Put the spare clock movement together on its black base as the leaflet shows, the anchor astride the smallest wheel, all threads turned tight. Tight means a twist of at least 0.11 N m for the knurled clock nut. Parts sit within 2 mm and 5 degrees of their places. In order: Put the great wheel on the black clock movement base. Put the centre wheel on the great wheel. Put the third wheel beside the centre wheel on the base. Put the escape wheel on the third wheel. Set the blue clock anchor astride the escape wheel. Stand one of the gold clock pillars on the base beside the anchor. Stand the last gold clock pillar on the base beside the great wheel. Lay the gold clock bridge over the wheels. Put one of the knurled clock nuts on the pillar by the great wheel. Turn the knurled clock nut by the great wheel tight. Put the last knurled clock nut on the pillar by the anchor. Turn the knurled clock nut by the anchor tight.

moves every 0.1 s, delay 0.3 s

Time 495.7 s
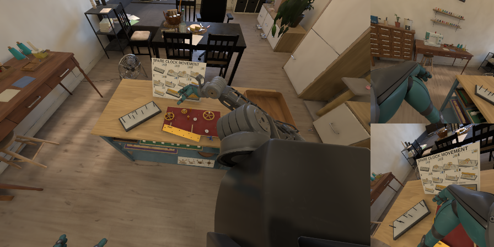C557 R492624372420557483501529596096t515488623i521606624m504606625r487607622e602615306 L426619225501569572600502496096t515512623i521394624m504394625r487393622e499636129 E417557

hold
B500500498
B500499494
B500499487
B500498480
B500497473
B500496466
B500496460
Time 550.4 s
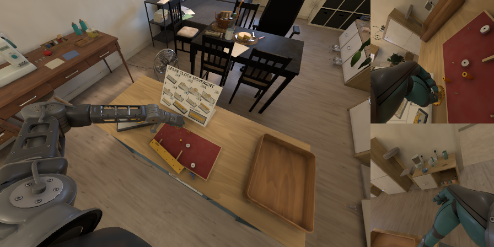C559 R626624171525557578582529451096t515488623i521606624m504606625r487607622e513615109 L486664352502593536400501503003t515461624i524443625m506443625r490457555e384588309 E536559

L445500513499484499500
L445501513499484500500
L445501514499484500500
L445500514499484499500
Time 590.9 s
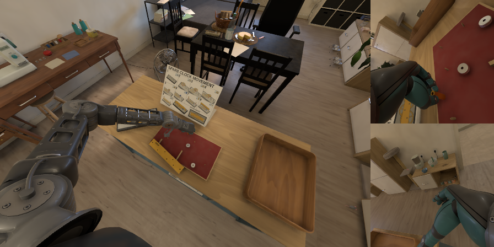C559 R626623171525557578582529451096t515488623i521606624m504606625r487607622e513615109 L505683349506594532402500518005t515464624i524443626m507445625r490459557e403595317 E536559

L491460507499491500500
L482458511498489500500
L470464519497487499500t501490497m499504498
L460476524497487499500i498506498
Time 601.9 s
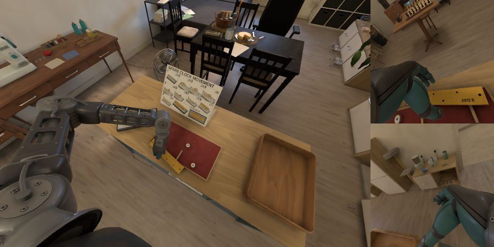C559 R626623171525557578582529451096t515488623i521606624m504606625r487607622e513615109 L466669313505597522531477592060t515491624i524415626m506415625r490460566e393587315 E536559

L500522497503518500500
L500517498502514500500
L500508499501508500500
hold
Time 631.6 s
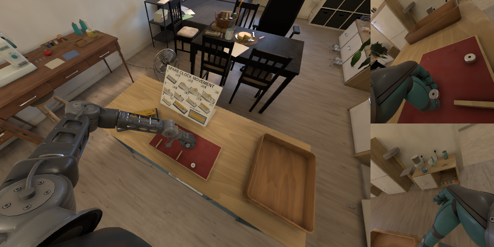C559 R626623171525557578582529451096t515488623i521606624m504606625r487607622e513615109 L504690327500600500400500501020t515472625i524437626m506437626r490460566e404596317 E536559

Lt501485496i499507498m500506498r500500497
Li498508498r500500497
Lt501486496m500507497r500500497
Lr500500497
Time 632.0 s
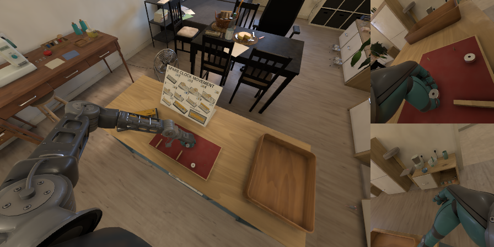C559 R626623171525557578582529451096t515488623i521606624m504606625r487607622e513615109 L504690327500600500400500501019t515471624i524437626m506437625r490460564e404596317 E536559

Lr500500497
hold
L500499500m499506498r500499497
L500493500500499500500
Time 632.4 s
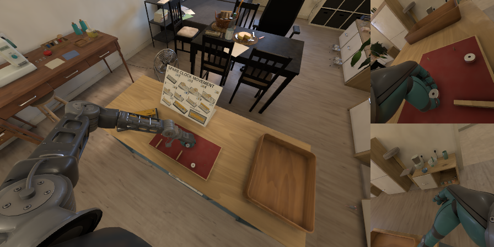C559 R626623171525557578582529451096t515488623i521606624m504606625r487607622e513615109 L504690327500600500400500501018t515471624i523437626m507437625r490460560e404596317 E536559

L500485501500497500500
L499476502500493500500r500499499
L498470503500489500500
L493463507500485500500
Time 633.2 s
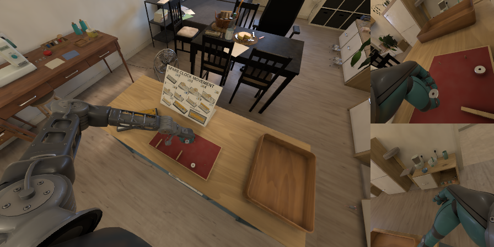C559 R626623171525557578582529451096t515488623i521606624m504606625r487607622e513615109 L502675329500600500401500483018t515470624i523437626m506437625r490458556e397592316 E536559

L465495534500481500500
L464500535500481501500
L463500536500480501500
L464500535500480500500
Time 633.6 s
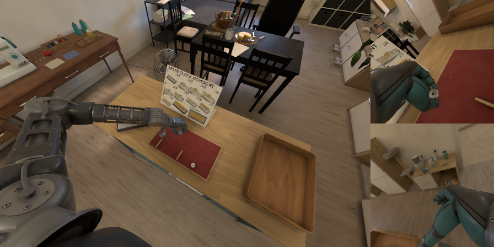C559 R626623171525557578582529451096t515488623i521606624m504606625r487607622e513615109 L490666340500600499409500458018t515470624i523437626m506437625r490458556e387585312 E536559

L463500535500481500500
L464500535500481500500
L463501536500481501500t500486496i499509497r500499499
L464501535501481501500
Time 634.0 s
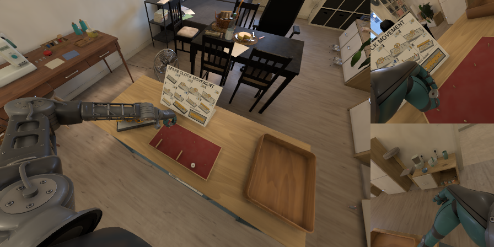C559 R626623171525557578582529451096t515488623i521606624m504606625r487607622e513615109 L475666355500600499425500434018t515470624i523437626m506437625r490458556e381581308 E536559

L464500535501481500500
L464500535500481500500
L465500534500481500500
L470500530500484501500
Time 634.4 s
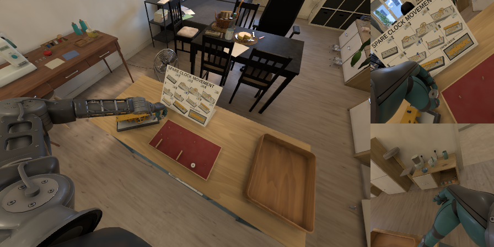C559 R626623171525557578582529451096t515488623i521606624m504606625r487607622e513615109 L460666369500600500445500416018t515470624i524437625m506437625r490457555e377579305 E536559

L475501525501486501500
L482503517501490500500
L489504511500493500500
L495503505500496500500
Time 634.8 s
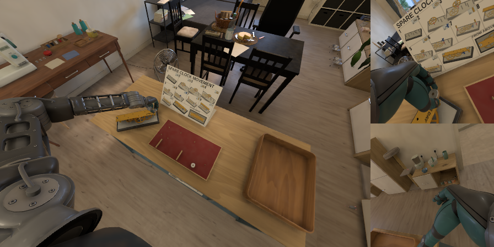C559 R626623171525557578582529451096t515488623i521606624m504606625r487607622e513615109 L446666382500600499467499406018t514470624i524437625m506437625r490457555e377578305 E536559

hold
hold
hold
hold
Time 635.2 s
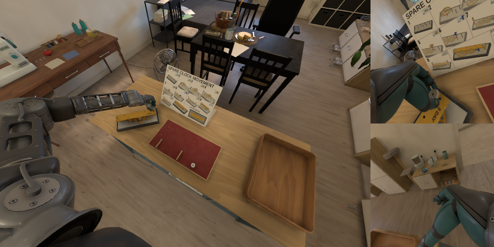C559 R626623171525557578582529451096t515488623i521606624m504606625r487607622e513615109 L442667386500600500476500403018t514470624i524437625m506437625r490457555e377579305 E536559

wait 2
Le499505498
Le498510496
hold
Le499509497
L500500501
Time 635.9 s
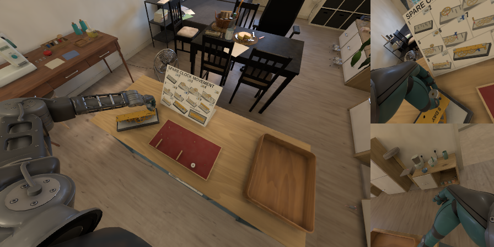C559 R626623171525557578582529451096t515488623i521606624m504606625r487607622e513615109 L442667386500600500476500403018t514470624i524437625m506437625r490457555e377580305 E536559

Le498511495
Le498511495
Le498513494
L500499500e498512494
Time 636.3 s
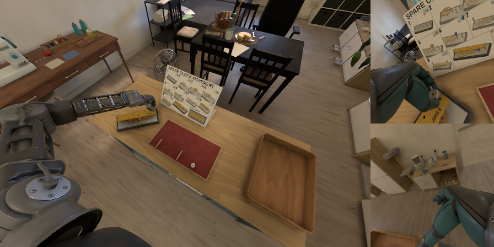C559 R626623171525557578582529451096t515488623i521606624m504606625r487607622e513615109 L442668386500600500476500403018t514470624i524437625m506437625r490457555e376584303 E536559

Le499516493
Le500519492
L500500500e501524490
Le502526489
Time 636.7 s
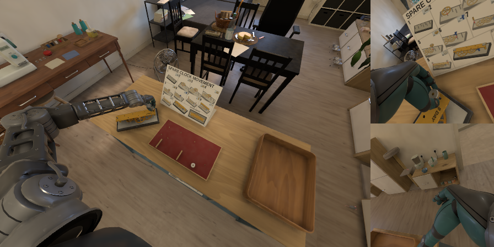C559 R626623171525557578582529451096t515488623i521606624m504606625r487607622e513615109 L442667386500600500476500403018t514470624i524437625m506437625r490457555e376588301 E536559

Le504529488
L500499501e507532486
Le510535485
Le513536484
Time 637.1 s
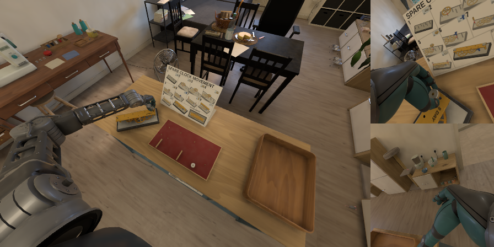C559 R626624171525557578582529451096t515488623i521606624m504606625r487607622e513615109 L442667386500600500476500403018t514470624i524437625m506437625r490457555e376597297 E536559

Le516536484
Le520536485
L501499501e523535485
L501499501501499500500e527534486
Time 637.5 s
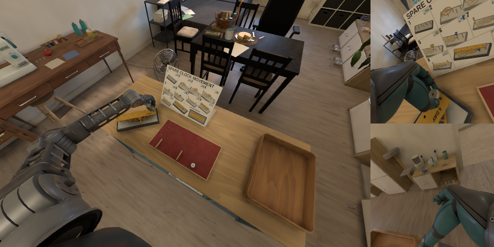C559 R626624171525557578582529451096t515488623i521606624m504606625r487607622e513615109 L442667386500600500476500403018t514470624i524437625m506437625r490457555e379611291 E536559

Le530531486
Le533529487
Le526521492
hold
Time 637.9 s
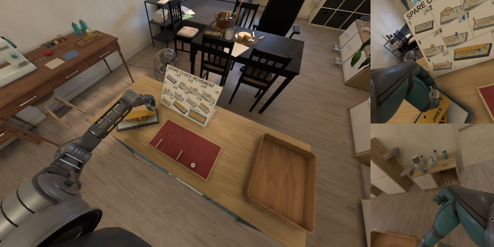C559 R626623171525557578582529451096t515488623i521606624m504606625r487607622e513615109 L442667386500600500476500403018t514470624i524437625m506437625r490457555e389625285 E536559

hold
hold
hold
hold
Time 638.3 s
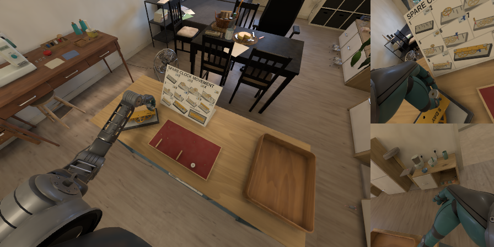C559 R626623171525557578582529451096t515488623i521606624m504606625r487607622e513615109 L442667386501600500476500403018t514470624i524437625m506437625r490457555e398634281 E536559

hold
L500502499
L501503498
L502504498499500501500
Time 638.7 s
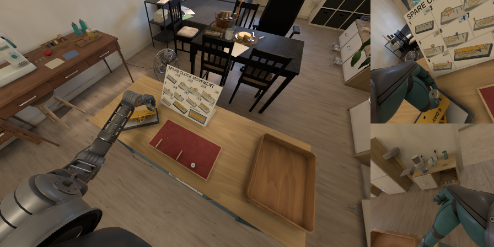C559 R626623171525557578582529451096t515488623i521606624m504606625r487607622e513615109 L442667386500600500476500403018t514470624i524437625m506437625r490457555e398634281 E536559

L501503499
L500503500500500500500
L500503500
L500504500
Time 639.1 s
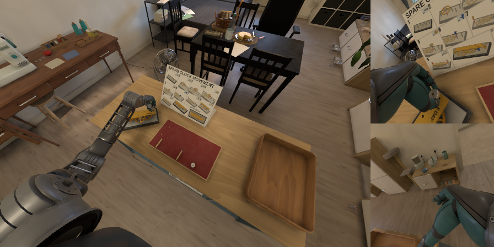C559 R626623171525557578582529451096t515488623i521606624m504606625r487607622e513615109 L442668386499600499476499403018t514470624i524437625m506437625r490457555e398634281 E536559

L500503500
L500503500
L500504500
L500505500
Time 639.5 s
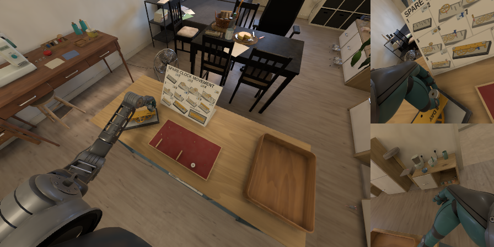C559 R626623171525557578582529451096t515488623i521606624m504606625r487607622e513615109 L442670386500600500476500403018t514470624i524437625m506437625r490457555e399634281 E536559

L501506500
hold
hold
hold
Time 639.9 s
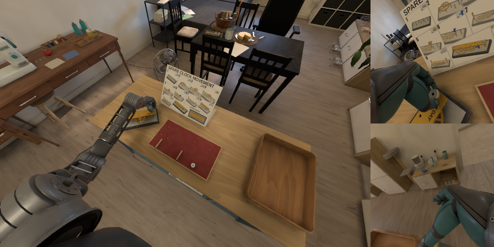C559 R626623171525557578582529451096t515488623i521606624m504606625r487607622e513615109 L442671386500600500476500403018t514470624i524437625m506437625r490457555e399634280 E536559

hold
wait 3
L501499500500508500500t503485495i499509497
L501500499500517500500t503484495m500507497
L500500499500531500500t503483495i498509497m500508497
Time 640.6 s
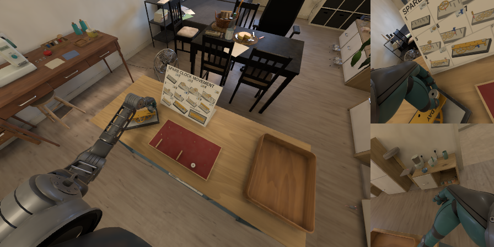C559 R626623171525557578582529451096t515488623i521606624m504606625r487607622e513615109 L442672386500600500476500403018t514470624i524437625m506437625r490457555e399635280 E536559

L500501499499543500500e485480517
L500501499499550499500
L500500500500551499500
L500500499500551499500
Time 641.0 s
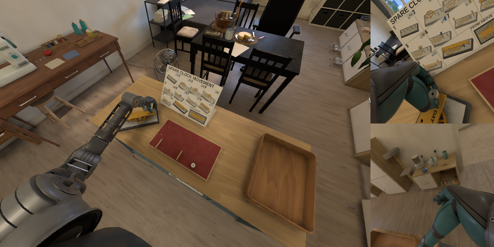C559 R626623171525557578582529451096t515488623i521606624m504606625r487607622e513615109 L442672386499600500447499415017t514470624i524438625m506437625r490457555e395631282 E536559

L500500500500551499500
L500500500499551499500
L500499500500548500500
L500499500500531500500
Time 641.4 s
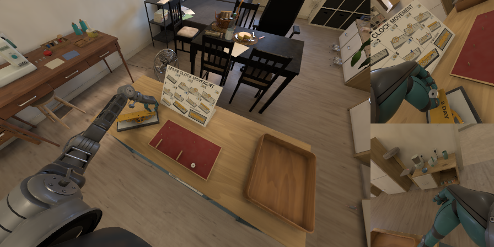C559 R626623171525557578582529451096t515488623i521606624m504606625r487607622e513615109 L442672386499600500405499470017t515470624i523437625m505437625r490457555e394623294 E536559

L500499500500513500500
hold
hold
L500500500500500500500
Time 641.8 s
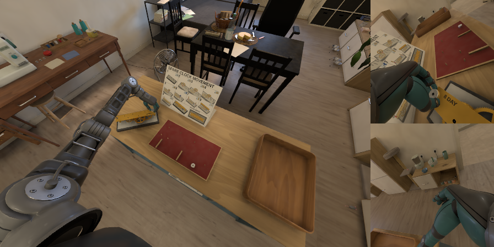C559 R626623171525557578582529451096t515488623i521606624m504606625r487607622e513615109 L442672386500600500403501524017t516470624i523437625m505438625r490457555e406614308 E536559

Lt500483495
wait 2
L500500499500492501500t500486496i499508498m501506498
L500499499500482501500t500494498i500503499m500502499
L500500498500468500500t500501500i500499500m500499500
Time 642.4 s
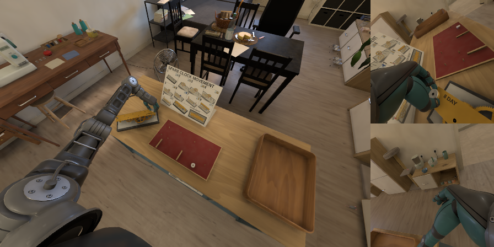C559 R626623171525557578582529451096t515488623i521606624m504606625r487607622e513615109 L442672386500600499403501525017t515470624i523437625m505438625r490457555e407614309 E536559

L500500499500456500500t501502500i500497500m499498500
L500500499500448500500t501504500i499495500m500496500
L500500499501447500500t501508500i500491500m500491500r500502504
L501500500501448500500t500506500i500493500m501491499r500503506e484516466
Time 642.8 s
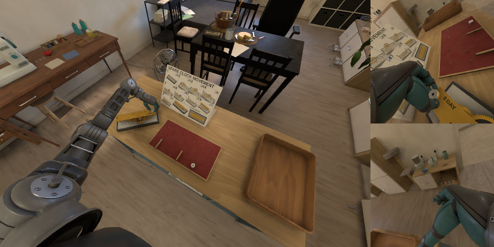C559 R626623171525557578582529451096t515488623i521606624m504606625r487607622e513615109 L442672386499600499400499501020t514472624i524437625m506437625r490457555e401617303 E536559

L501499500501449499500t500503500m501495500r500503507
L502499501501448499500r500501506e510522477
L501499501501448500500m500501500r500500504
L501499501500447501500
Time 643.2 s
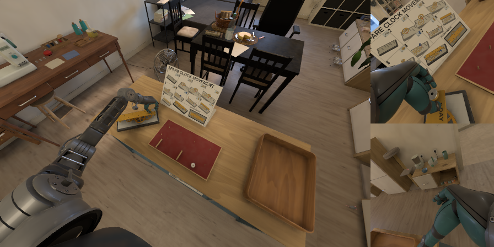C559 R626623171525557578582529451096t515488623i521606624m504606625r487607622e513615109 L442672385499600499424498435035t515479624i524429625m506428625r490459559e390624289 E536559

L501499501500447501500r500500501
L501499502500447501500r500500501
L501499502500447501500
L501499501500447501500
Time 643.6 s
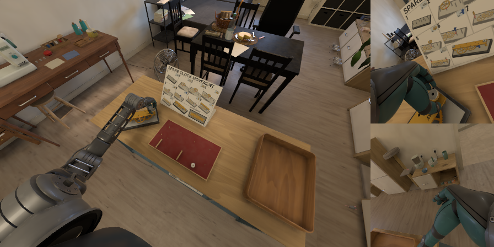C559 R626624171525558578582529451096t515488623i521606624m504606625r487607622e513615109 L442672385500600499487499401037t515479624i524428625m506427625r490460565e398633281 E536559

L501499501500447501500
L501499501499447502500
L501499501499447502500e549485530
L501499501499447501500
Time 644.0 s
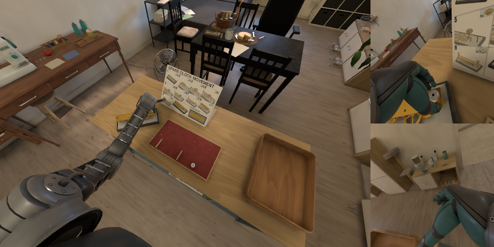C559 R626624171526557578582529451096t515488623i521606624m504606625r487607622e513615109 L442672386501600500558499418037t515479624i524428625m506427625r490460566e417639284 E536559

L500499500499449501500
L501499499499466501500
L502500499499486501500
L500501499
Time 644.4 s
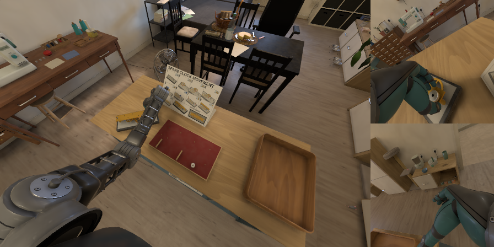C559 R626623171525557578582529451096t515488623i521606624m504606625r487607622e513615109 L442672386501600500598499480036t515479624i524428625m506427625r490460566e437634295 E536559

hold
L500499500500500500500
hold
L500500500500501500500t500495500i500505500m500505500
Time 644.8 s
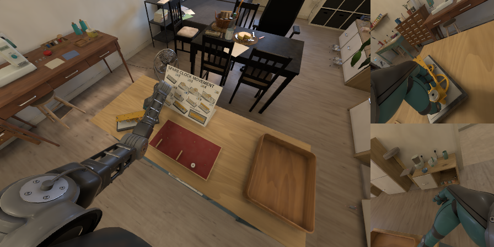C559 R626623171525557578582529451096t515488623i521606624m504606625r487607622e513615109 L442672386500600500599500510036t515479624i524428625m506427625r490460566e444628300 E536559

L501501499500502500500
L501501499500504500500t500495500i500505500m500505500
L501500499500506500500t500496500i500505500m500505500
L500500500500509500500t500496500i500505500m500505500
